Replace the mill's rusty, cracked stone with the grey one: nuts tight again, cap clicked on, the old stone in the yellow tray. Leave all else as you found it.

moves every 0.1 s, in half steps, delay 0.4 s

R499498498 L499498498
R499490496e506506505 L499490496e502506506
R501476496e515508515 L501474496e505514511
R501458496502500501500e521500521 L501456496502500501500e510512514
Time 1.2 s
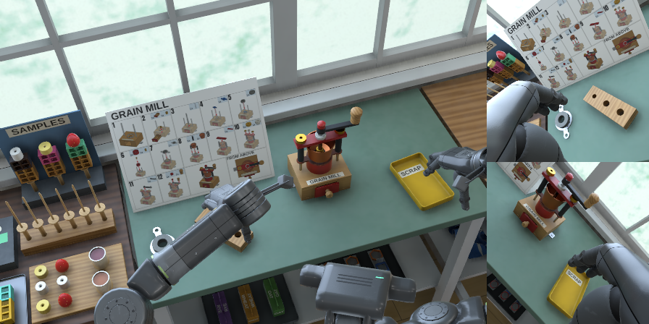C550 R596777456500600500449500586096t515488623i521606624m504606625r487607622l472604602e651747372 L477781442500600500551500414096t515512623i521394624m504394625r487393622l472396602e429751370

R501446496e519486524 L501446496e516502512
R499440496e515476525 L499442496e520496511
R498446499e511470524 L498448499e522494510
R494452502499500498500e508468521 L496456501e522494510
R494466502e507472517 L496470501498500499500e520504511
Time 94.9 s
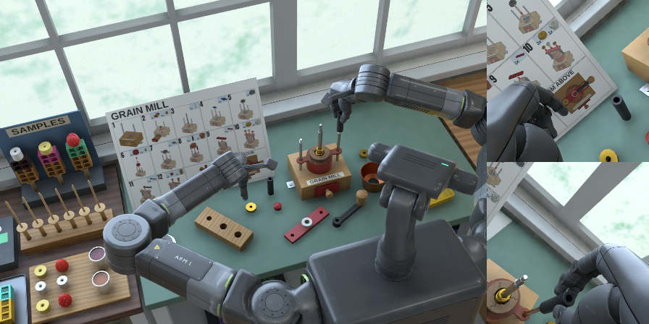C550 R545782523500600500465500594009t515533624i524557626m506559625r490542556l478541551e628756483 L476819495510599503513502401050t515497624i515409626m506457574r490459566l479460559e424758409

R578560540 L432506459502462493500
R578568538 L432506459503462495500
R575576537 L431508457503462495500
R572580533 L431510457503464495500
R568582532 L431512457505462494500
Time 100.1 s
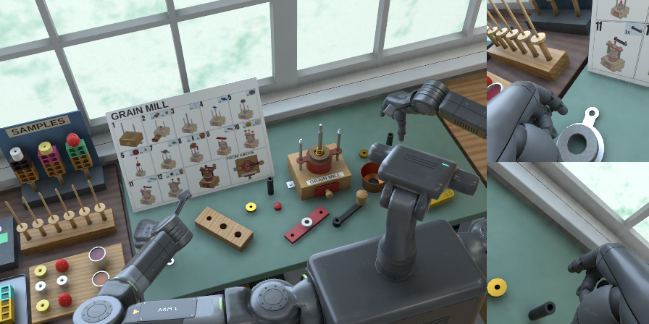C550 R584818543496600500465499594068t515490624i516602625m506544581r490540566l479539559e655772469 L424834466511595528593500463050t515498624i515408625m506457574r490459566l479460559e416765371

R492492494498496501500t500510502i500495502 L500504500
R478478488499490502500t500516502i500489502 L500514500
R457458479498482507500t500515501i500489501 L499522498501500502500
R437444470496474509500t500509500i500488500 L499526498
R425436463495468510500t500501500i500497500m500500499 L499522498
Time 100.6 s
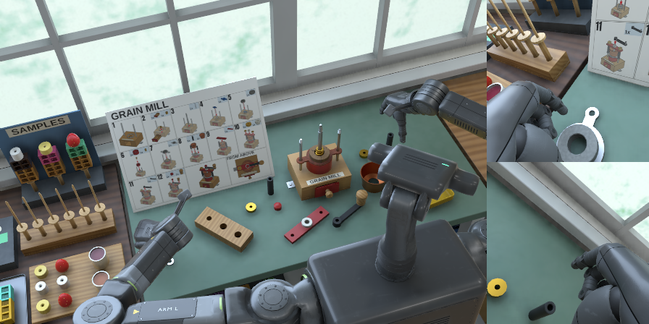C550 R584818543496600499464499593069t515490623i515605624m506544575r490540566l479539559e655772469 L423834466511595528593500463050t515498624i515408625m506457574r490459566l479460559e416765371

R420432463493468510500t500501500i500499500 L502514499
R418432461493466510500t500502500i500499500 L502506499
R418434461493466510500t500507500i500493500m500500499r500500499l500501500
R418438461490466509500t500511499i500489500m500500497r500500497l501501498e450480529 L499498498
R416438460490468509500t500499500i500499500m500500501r500500501l500500501e442478529 Le499494502
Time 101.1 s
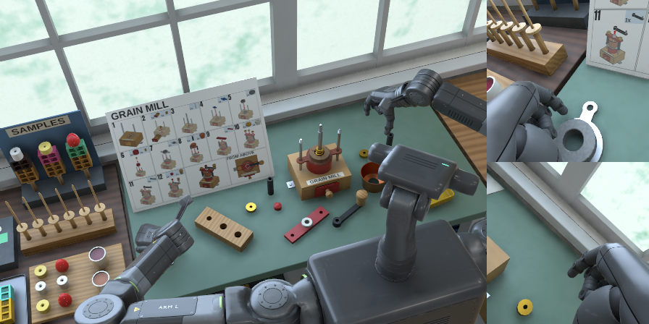C550 R568805536489599494445499583049t515504625i515591626m506544574r490540566l479539559e650770473 L423840466511595528593501463050t515498624i515408625m506457574r490459566l479460559e416767373

R414444460490468509500l500500501e437480529
R413450459492468509500r500500502
R423466464492472507500
R440484472493478504500
R463510481495486504500
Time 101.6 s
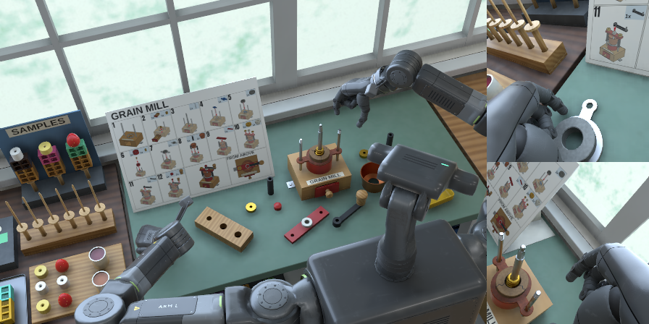C550 R546789526485597482423499563042t515508625i515586626m506544574r490540566l479539559e636765481 L423840466510595528593501463050t515498624i515408625m506457574r490459566l479460559e416766373

R482534489497490503500
R496552495
R501560498
R504562499
R502562499
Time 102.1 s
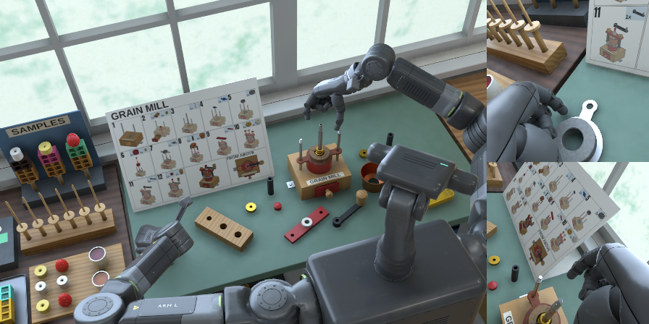C550 R532788519485596474413500549045t515506625i515588626m506544574r490540566l479539560e625766484 L423841466511595528593501463050t515498624i515408625m506457574r490459566l479460559e416766373

R502562499e505524496
R502564499
R504560499
R504554499
R504536499
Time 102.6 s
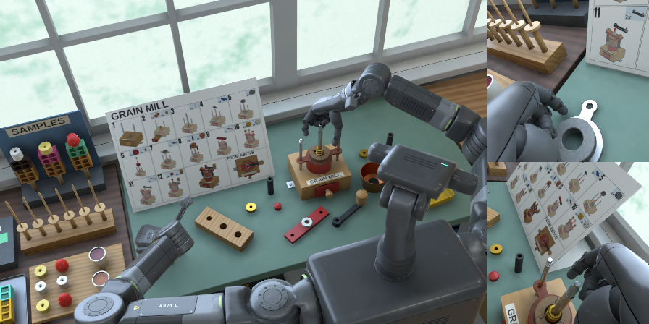C550 R531804519485595474412500548045t515506625i515588626m506544574r490540566l479539560e627774483 L423841466511595528593501463050t515498624i515408625m506457574r490459566l479460559e416766373

R502516499
hold
hold
hold
hold
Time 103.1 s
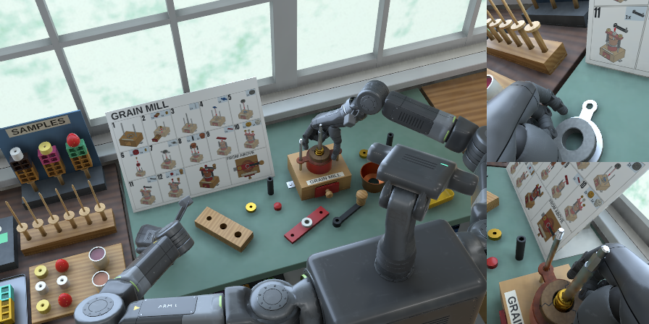C550 R532816519485595474412500548045t515506625i515588626m506544574r490540566l479539560e627779482 L423841466511595528593501463050t515498624i515408625m506457574r490459566l479460559e416766373

hold
L504496499
R504498499
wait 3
Rt500503500i500496500 L502498499t500494500i500505500
R500500500
Rt500503500i500496500 Li500505500
Rt500503500i500496500 Lt500495500i500505500
Ri500496500 Lt500495500i500505500
R503498497t500503500i500495500 Li500505500
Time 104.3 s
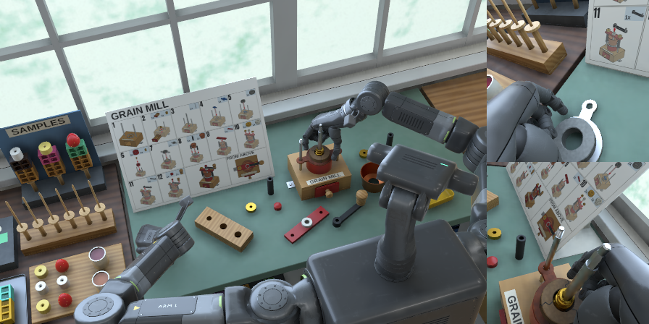C550 R532816520485595474412499548043t515507625i515586626m506544574r490540566l479539560e627779482 L423840466511595528593501463047t515496624i515411625m506457574r490459566l479460559e416766373

Rt500503500i500495500 Lt500496500i500505500
Rt500503500i499500500 Lt500497500i500505500
Rt500503500i500501500 Lt500501500i500501500
Rt500504499i500494499m500500499 Lt500495500i500506500m500500499
Rt501511499i502486498m500500497r500500497l500500497 Lt501488499i501512499m500500497r500500497l500500498
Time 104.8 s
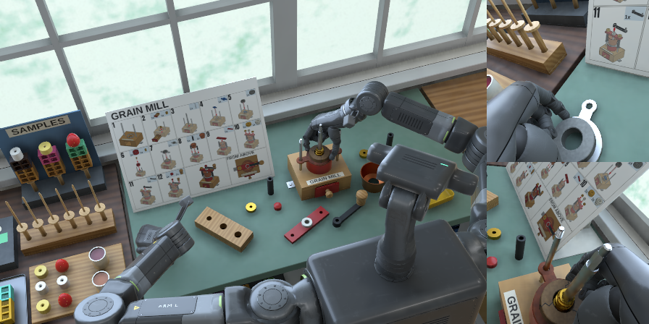C550 R531816519485595474412499548036t515511625i515580626m506544574r490540566l479539560e627780482 L423841466511595528593501463036t515489624i515418625m506457574r490459566l479460559e416766373

Rt501516498i502480497l501500497 Lt501482498i501517497
Ri502482497m500500497r500500497 Lm500500497l501500497
Rt501517498i501481497m500500497r500500497l501501498 Lt501481497i502518497m500500497r500500497
Rm500500497l500500498 Lm500500497l501500498
Rm500500497r500500497l500500498 Lm500500497r500500497l500500498
Rm500500497r500500497l500500498 Lm500500497r500500497l500500498
R504488499 L504488499500502500500
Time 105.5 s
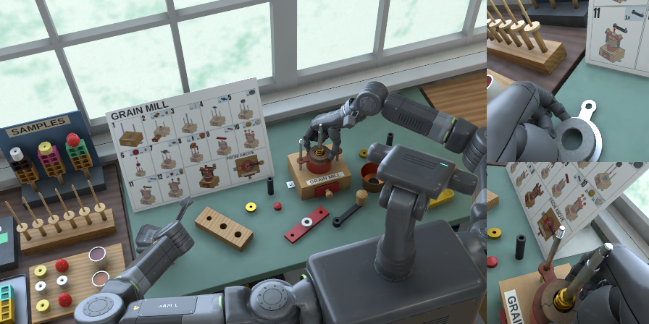C550 R531816519485595474412500548033t515513624i516578625m506544571r491540563l479539557e627780482 L423841466510595528593501463033t515487624i515422625m506457571r490460563l479460557e416766373

R504474499m500500497r499501497l500501498 L506472500500504500500m500500497r499499497l500499498
R504450499 L516452506500512500500
R504426499m501500497l500501498 L536434517500522500500
R504412499 L556424528500532500500m500499498r500499499l500499498
R502404499m500501498r500501499l500501499e490450509 L573422535500538500500
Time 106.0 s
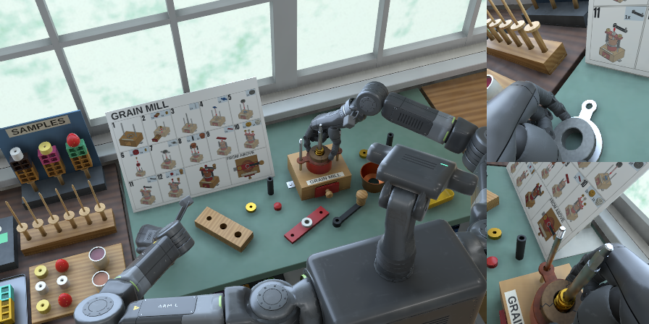C550 R531815520485595474412500548033t515513624i515578625m506544567r491540559l479540554e627779482 L423840466511595528592501462032t515487624i516421625m506457566r491460559l479460554e416766373

R502402499e492448507 L583424541500542500500
R504402499e488450508 L588426543500542500500m500499499r500499499
R510416497500502500500r500502499e493460504 L588430543502540499500e501478546
R515432496500508500500e504466501 L589434543499540498500
R538452493500516500500e535478490 L590432545500542500500
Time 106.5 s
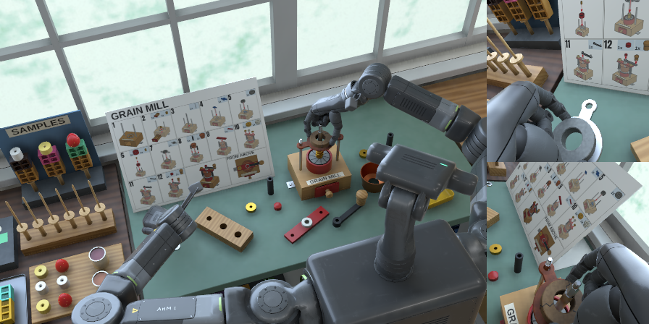C550 R531796520485595474412499548033t515513624i515578625m507544563r490541557l478541551e626769484 L435823472517596524581501441033t515487624i516421625m506456563r490458557l478458551e416763374

R568474491500526500500e569490478 L590436545500542500500
R595492489500532500500e592500467 L592436546502540499500
R610510485500536500500e604510455 L594440546502540499500
R614524484498538501500e607512444 L592442546500540500500
R612530484500540500500 L593440548500540500500
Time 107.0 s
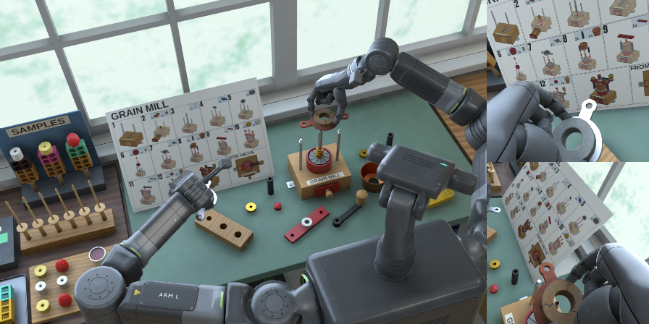C550 R536779519483595475416500555034t515513624i515578625m506545563r490543556l478542551e632761482 L458807483525596516554500416033t515487624i516421625m506455562r490458556l478458551e417757388

R608542485500540500500 L594446546500540500500
R606546484500540500500 L595446547502542499500
R604552485498540501500 L595448547502542499500e546478580
R597558484500540500500 L595450547499540498500e552476579
R594566485499540498500 L597454549500540500500e561478580
